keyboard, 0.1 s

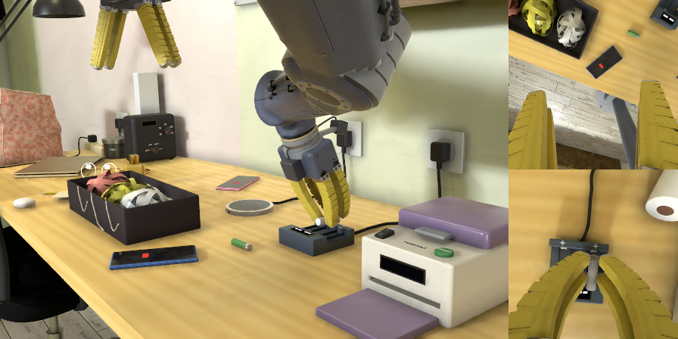R 127 282 936, 33 91 24, 58 0 -81, 11. L -204 10 951, 0 100 0, 91 0 -41, 110. Camera 337, -1 20 98, 100 3 0

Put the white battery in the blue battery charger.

R> f2 x3
